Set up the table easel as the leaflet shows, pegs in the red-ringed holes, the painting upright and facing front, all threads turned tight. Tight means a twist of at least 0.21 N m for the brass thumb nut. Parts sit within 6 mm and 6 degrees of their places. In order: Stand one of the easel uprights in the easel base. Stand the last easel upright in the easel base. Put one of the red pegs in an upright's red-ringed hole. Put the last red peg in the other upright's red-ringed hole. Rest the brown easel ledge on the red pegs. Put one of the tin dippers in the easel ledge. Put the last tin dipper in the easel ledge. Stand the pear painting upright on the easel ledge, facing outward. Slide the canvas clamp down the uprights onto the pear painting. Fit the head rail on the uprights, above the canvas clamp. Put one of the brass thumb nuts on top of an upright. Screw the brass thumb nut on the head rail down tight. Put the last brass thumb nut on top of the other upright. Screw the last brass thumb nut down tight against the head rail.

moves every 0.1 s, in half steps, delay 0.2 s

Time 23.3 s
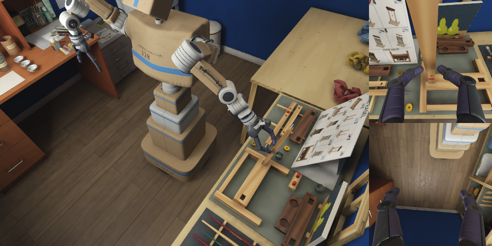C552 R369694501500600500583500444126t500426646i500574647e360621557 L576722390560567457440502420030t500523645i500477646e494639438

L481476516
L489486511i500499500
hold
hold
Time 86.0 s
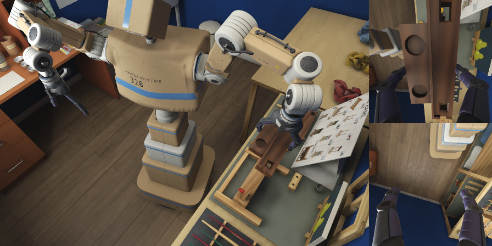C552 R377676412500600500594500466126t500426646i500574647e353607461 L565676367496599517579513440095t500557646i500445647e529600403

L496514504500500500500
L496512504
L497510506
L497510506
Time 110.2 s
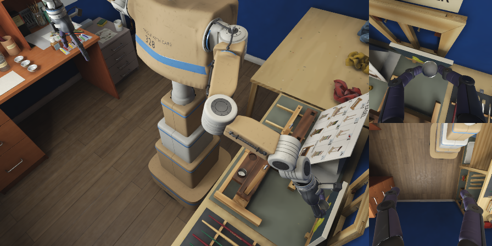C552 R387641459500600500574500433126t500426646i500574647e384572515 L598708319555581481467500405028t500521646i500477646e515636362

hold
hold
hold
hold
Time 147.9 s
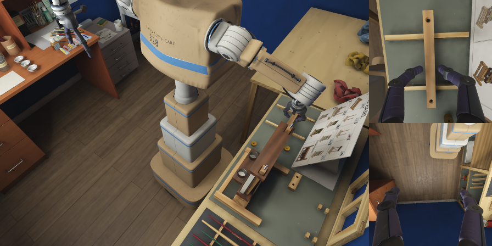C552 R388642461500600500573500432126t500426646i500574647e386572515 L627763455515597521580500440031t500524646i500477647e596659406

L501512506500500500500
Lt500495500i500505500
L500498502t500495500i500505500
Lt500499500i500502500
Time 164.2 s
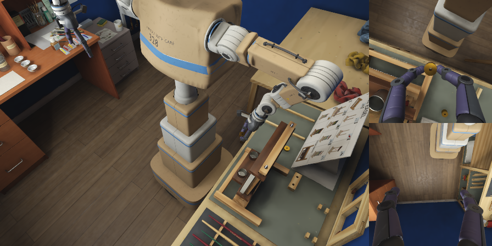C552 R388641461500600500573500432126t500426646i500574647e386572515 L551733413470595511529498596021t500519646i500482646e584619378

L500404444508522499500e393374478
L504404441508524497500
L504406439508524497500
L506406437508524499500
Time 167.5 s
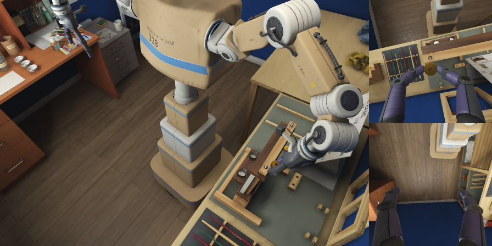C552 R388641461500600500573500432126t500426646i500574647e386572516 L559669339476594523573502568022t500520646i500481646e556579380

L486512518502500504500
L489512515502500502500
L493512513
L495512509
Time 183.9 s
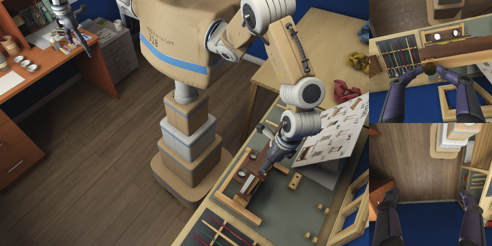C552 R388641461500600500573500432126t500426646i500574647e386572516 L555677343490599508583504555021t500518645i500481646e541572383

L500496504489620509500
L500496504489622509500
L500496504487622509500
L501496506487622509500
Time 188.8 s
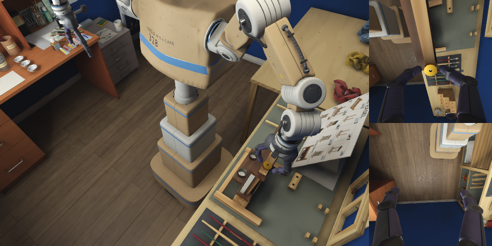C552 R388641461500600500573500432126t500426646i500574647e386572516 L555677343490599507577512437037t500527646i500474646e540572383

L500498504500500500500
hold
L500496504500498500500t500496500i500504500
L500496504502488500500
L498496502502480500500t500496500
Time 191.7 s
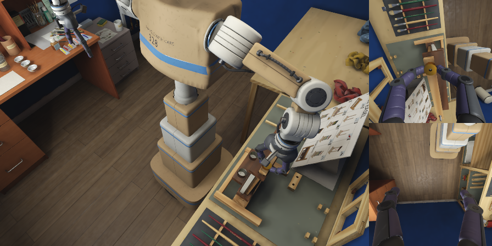C552 R388641461500600500573500432126t500426646i500574647e386572516 L555677343490599507447488584021t500519646i500481646e523587372

hold
hold
Lt500491497i500514496
L498496504500498500500t500497499i500505499
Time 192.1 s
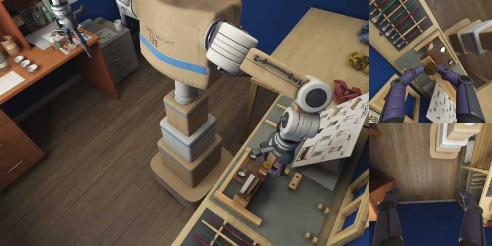C552 R388641461500600500573500432126t500426646i500574647e386572516 L555677343490599507467490594021t500519646i500481646e523587371

L498496504502492500500t500501500i500499500
L500496502502480498500t500503500i500497500
L502498502506444495500t500505500i500495500e509486507
L500498504509408493500t500507500i500494500
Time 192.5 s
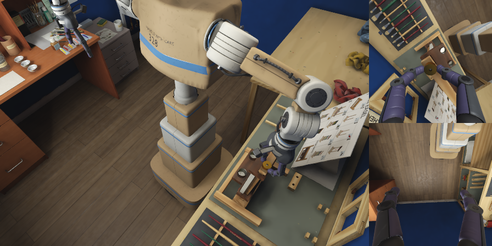C552 R388641461500600500573500432126t500426646i500574647e386572516 L555677343490599508461489591025t500521646i500479646e523587372

L500496504511388493500t500505500
L500496504511384491500
L500496504511384491500i500499500e513480513
L500496502511386491500
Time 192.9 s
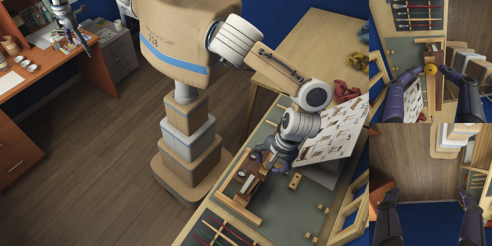C552 R388641461500600500573500432126t500426646i500574647e386572516 L555677343489599508410487542036t500527646i500474646e526583374

L500496504511386491500
L500498504511384491500
L500496504511384491500e519482514
L500496504513384491500
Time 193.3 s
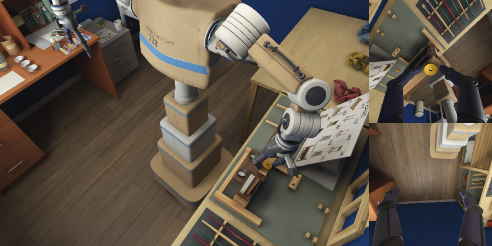C552 R388641461500600500573500432126t500426646i500574647e386572516 L555677343490599507407493463037t500527646i500474646e529579376

L498496504513386491500
L498496504511386491500
L498496504511386491500
L500496504511386491500e523486514
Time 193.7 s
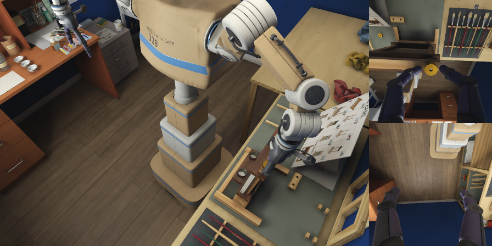C552 R388641461500600500573500432126t500426646i500574647e386572516 L555677343490599508464504407037t500527646i500474646e533576379

L500498502511384491500
L500496502511386491500
L500496504511386491500
L500496504511386491500
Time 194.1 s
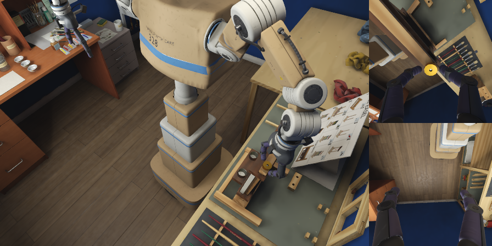C552 R388641461500600500573500432126t500426646i500574647e386572516 L555677343490599507544511411037t500527646i500474646e538573382

L498498504511386491500
L500496504511392493500
L498496502508428495500e506500501
L500496502
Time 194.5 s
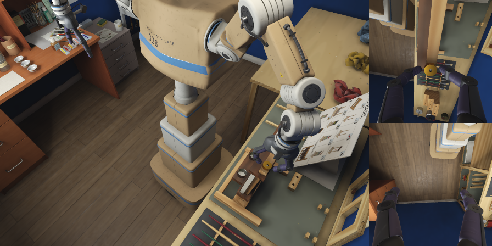C552 R388641461500600500573500432126t500426646i500574647e386572516 L555677343490599507595512470037t500527646i500474646e542572384

hold
hold
L500496504500498500500t500496500i500504500
L500496502500496500500
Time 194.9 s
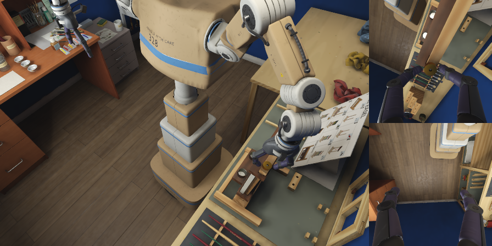C552 R388641461500600500573500432126t500426646i500574647e386572516 L555677343490599508598511482037t500527646i500474646e542572384

L498498502500496500500t500496500i500504500
L498498502498496500500t500496500i500504500
Lt500500501i500501500
L500496504498508500500t500496499i500506498
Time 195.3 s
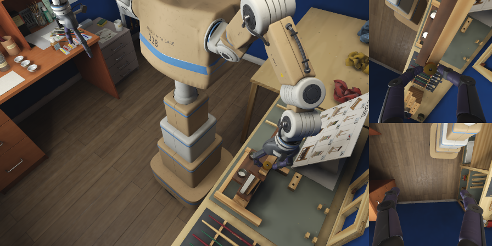C552 R388641461500600500573500432126t500426646i500574647e386572516 L555677343490599507598511485028t500522646i500478646e542572384

L500496504496548502500t500491497i500513496
L500496504490590505500t500486495i500519493
L500496504489612507500
L500496504487618509500i500517494
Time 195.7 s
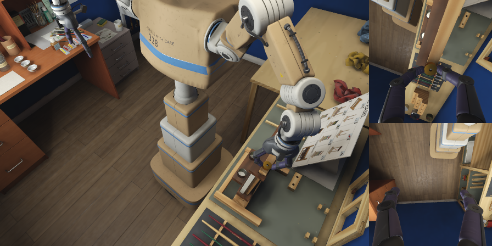C552 R388641461500600500573500432126t500426646i500574647e386572516 L555677343490599507589512456021t500520645i500482645e540573383

L500496504489616509500t500488496
L500496504487618507500e479510488
L500496504487618507500
L501496506489616509500
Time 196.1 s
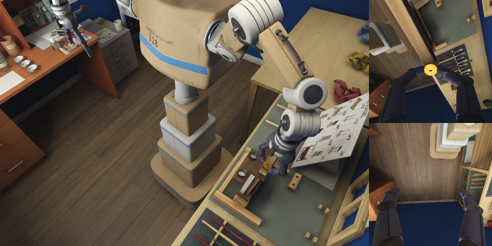C552 R388641461500600500573500432126t500426646i500574647e386572516 L555677343490599507526509404021t500519645i500482645e534575380

L501496506489616509500
L500496504487618509500
L500496504487616507500
L500496504487618507500e483516490
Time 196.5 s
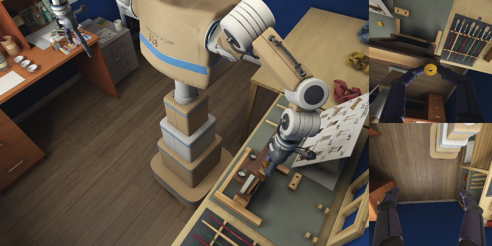C552 R388641461500600500573500432126t500426646i500574647e386572516 L555677343490599507455502410021t500519646i500482646e531577378

L500496504489616509500
L500496504489616509500
L500496504489616509500
L500496502487616507500
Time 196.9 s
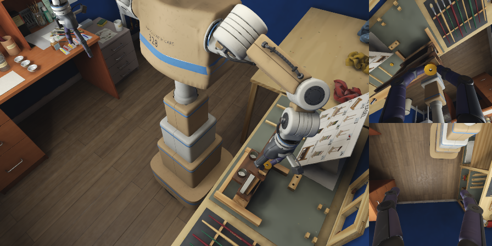C552 R388641461500600500573500432126t500426646i500574647e386572516 L555677343490599507404492474021t500519646i500482646e527580376

L500496502487618509500e487518489
L498496504489616509500
L500496504489618509500
L500496504489608507500e498504496
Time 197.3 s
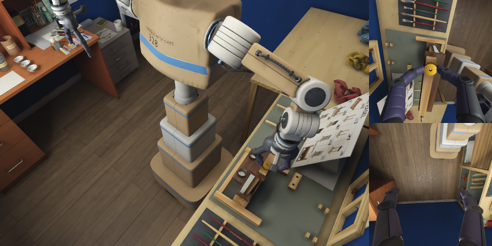C552 R388641461500600500573500432126t500426646i500574647e386572516 L555677343490599507417488554021t500519646i500482646e524585373

L500496504492570505500
L498496504496530502500
hold
hold
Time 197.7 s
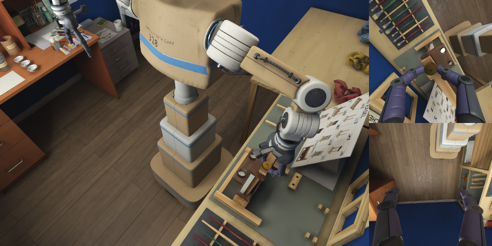C552 R388641461500600500573500432126t500426646i500574647e385572516 L555677343490599507465490593021t500519646i500482646e523586372

Lt500491497i500513495
L500496504500498500500t500497499i500505499
L500496504500492500500t500501500i500499500
L500496504502480498500t500503500i500497500
L500496504506444495500t500505500i500495500e509488507
L500496504510408495500t500506500i500494500
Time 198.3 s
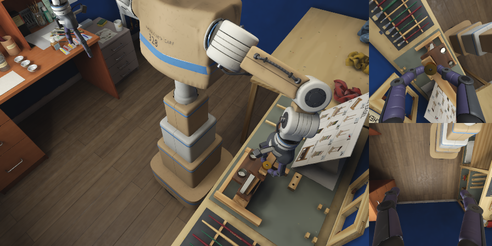C552 R388641461500600500573500432126t500426646i500574647e386572516 L555677343490599507463490592022t500520646i500481646e523586372

L500498504511390493500
L500498504511384491500
L498498502511384491500e516480515
L498496502511386493500
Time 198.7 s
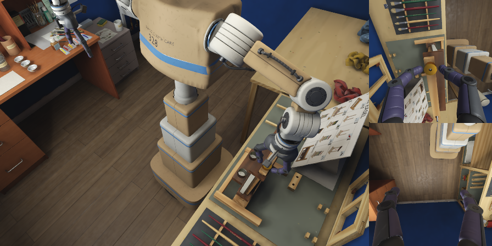C552 R388641461500600500573500432126t500426646i500574647e386572516 L555677343490599507420487559034t500526646i500475646e525583373

L500496504511384493500
L502496504511384491500
L500496504511386491500
L498496504511386491500e517482512
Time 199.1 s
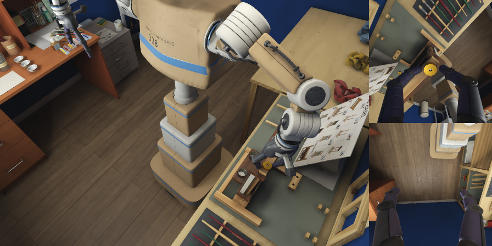C552 R388641461500600500573500432126t500426646i500574647e386572516 L555677343489599507405492470036t500527646i500474646e530579377

L498496504511384491500
L500496504511384491500
L500496504511386491500
L498496504511386493500
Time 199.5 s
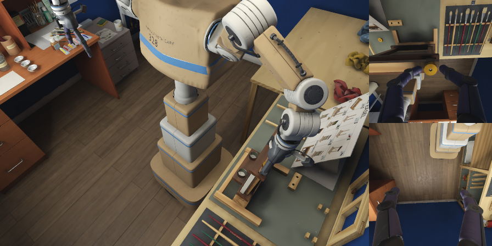C552 R388641461500600500573500432126t500426646i500574647e386572516 L555677343490599507458502409036t500527646i500474646e534575380

L498496502511386493500e525490514
L500496502511386493500
L500496504511384491500
L500496504513384491500
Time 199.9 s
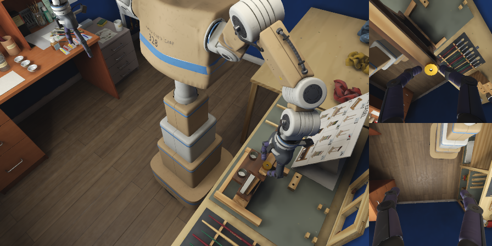C552 R388642461500600500573500432126t500426646i500574647e386572516 L555677343490599507536510407036t500527646i500474646e538573382

L498498504511386493500
L500496502511392493500e512498503
L500496502508432495500
L500496502502474498500
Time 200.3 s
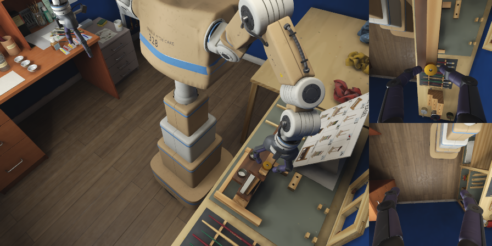C552 R388641461500600500573500432126t500426646i500574647e386572516 L555677343490599507589512455036t500527646i500474646e542572384

hold
hold
L500498504502486498500t500495500i500504500
L500498502504474498500
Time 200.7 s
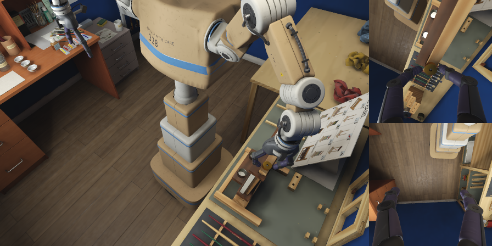C552 R388641461500600500573500432126t500426646i500574647e386572516 L555677343490599507598511485036t500527646i500474646e542572384

L498498502502478498500e491504493
Lt500496500i500504500
Li500504500
L500496504500508500500t500499500i500501500
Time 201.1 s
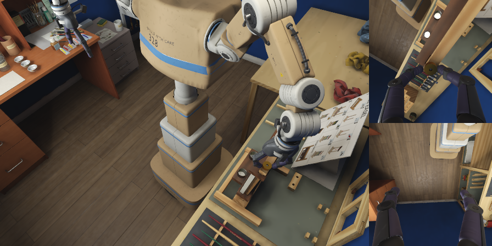C552 R388641461500600500573500432126t500426646i500574647e386572516 L555677343490599507599510498028t500522646i500478646e541572384

L500496504496548504500t500495498i500508498
L500496504491592507500t500490496i500515495
L500496504487616509500t500487495i500518493
L500496504487618509500t500487496i500517494
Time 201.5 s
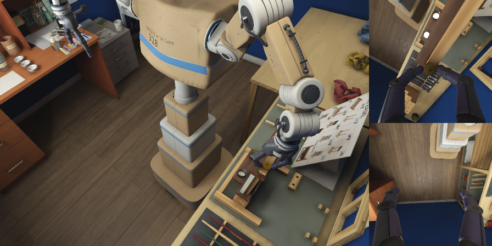C552 R388641461500600500573500432126t500426646i500574647e386572516 L555677343490599508598511485025t500521646i500479646e540572383

L500496504489620509500
L500496504489622507500i500517494
L501496506487620507500
L501496506487612509500
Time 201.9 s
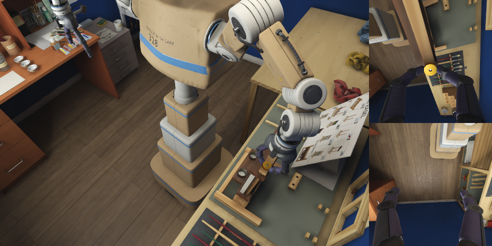C552 R388641461500600500573500432126t500426646i500574647e386572516 L555677343490599507554512416021t500518645i500481646e535575380

L500496504493572507500
hold
L500496504500506500500
hold
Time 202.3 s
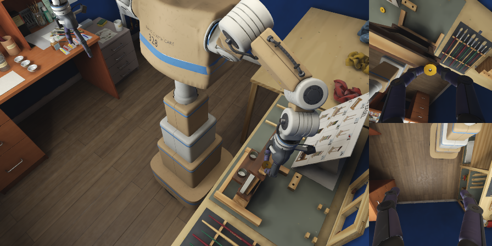C552 R388641461500600500573500432126t500426646i500574647e386572516 L555677343490599507484505401021t500518645i500481646e530578378

hold
L498496504496540502500t500486494i500521491e498504498
L500496504490580505500t500476488i500534481
L500496504489600507500t500469483i500543473
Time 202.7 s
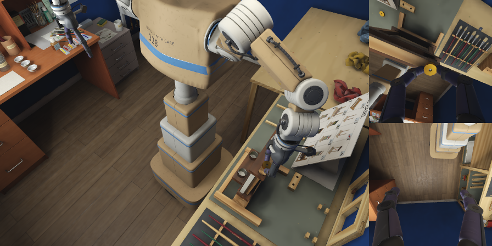C552 R388641461500600500573500432126t500426646i500574647e386572516 L555677343490599507479505402021t500518645i500481646e530578378

L498496504491600509500i500543472
L500496504491602507500t500469483i500543472
L500496504489604507500
L500496504489602507500e489514491
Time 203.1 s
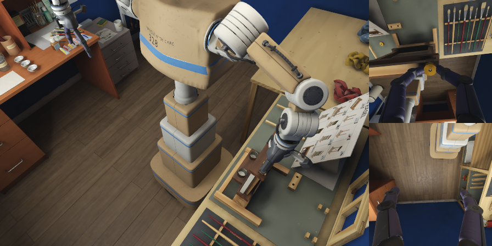C552 R388641461500600500573500432126t500426646i500574647e386572516 L554677343490599507421497439019t500517645i500482645e526581375

L500496504491604507500
L501496506491604507500
L501496506491602509500
L500496504489604509500
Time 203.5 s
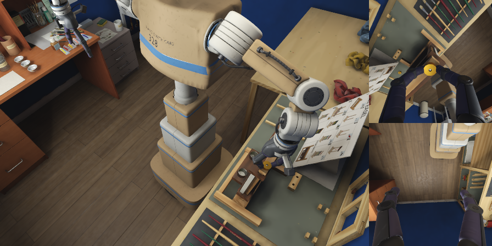C552 R388641461500600500573500432126t500426646i500574647e386572516 L554677343491599507401490507019t500517645i500482645e524585373

L502496504491596507500
L500496504494564505500
L498496504496528502500
hold
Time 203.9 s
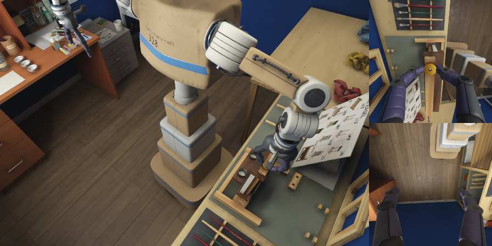C552 R388641461500600500573500432126t500426646i500574647e386572516 L555677343490599507424488563019t500517645i500482645e522588371

hold
L500496504498516502500e507488505
L500496504498528502500e511484507
L500496504498524502500
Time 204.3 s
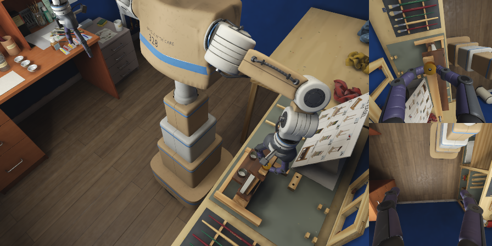C552 R388641461500600500573500432126t500426646i500574647e386572516 L555677344490599507432488572019t500517645i500482645e522587372

hold
hold
Lt500476488i500535481
Lt500492497i500513496
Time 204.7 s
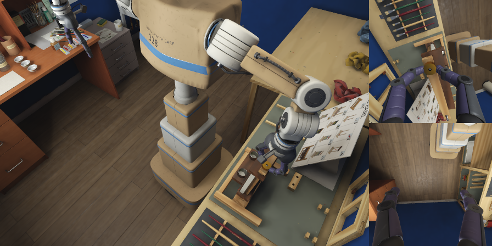C552 R388641461500600500573500432126t500426646i500574647e386572516 L555677344490599507441488580019t500517645i500482645e523586372

Lt500501500i500499500
Lt500503500i500497500
Lt500505500i500496500
L500494502t500508500i500493500
L500480502t500508500i500493500
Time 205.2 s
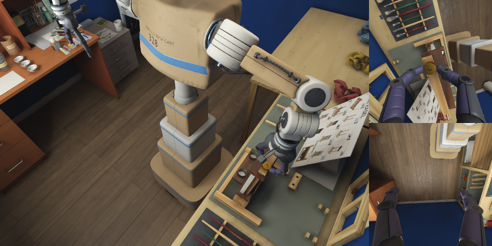C552 R388641461500600500573500432126t500426646i500574647e386572516 L555677344490599507441488580025t500520645i500478646e523586372

L502466502t500505501i500496501
L504454500
L506448499
L506454501
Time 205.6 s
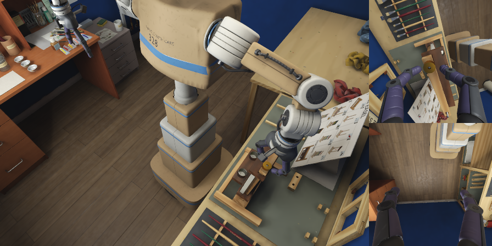C552 R388641461500600500573500432126t500426646i500574647e386572516 L555673343490599507442488580040t500528646i500472646e524583374

L504464502
L502480502
hold
hold
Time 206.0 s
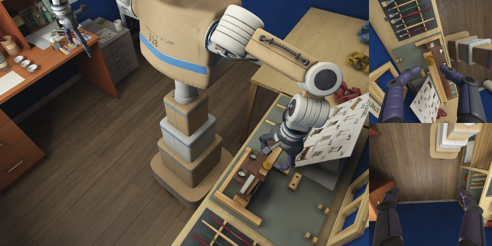C552 R388641461500600500573500432126t500426646i500574647e386572516 L556665343490599507442488580039t500528646i500472647e526580376

hold
L521502512500490500500t500497499i500504499
L544508520500478500500t500493498i500511497
L565516528502468502500t500497499i500505499
